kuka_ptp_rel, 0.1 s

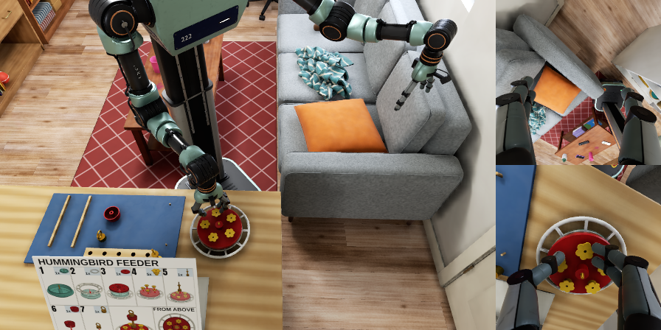R joints 1 1 98 0 -98 -75, 436 -250 84, 0 0 -100, 25 97 0, 40, tips 0 -29 145, 12 28 147, -12 28 146. L joints 45 30 58 22 -106 74, 599 487 275, 0 0 -100, 0 -100 0, 126, tips 0 75 145, 12 -74 147, -12 -74 147. Torso joints 932. Base. Camera 981 -487 1111, -48 35 -80, 61 79 -3

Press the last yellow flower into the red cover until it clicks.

R: PTP_REL {A1 -0.17, A2 0.86, A3 -0.18, A4 0.85, A5 0.35, A6 0.11}
R: GRIP(39.4)
L: PTP_REL {A1 0.07, A2 0.00, A3 -0.17, A4 -0.02, A5 0.08, A6 -0.07}
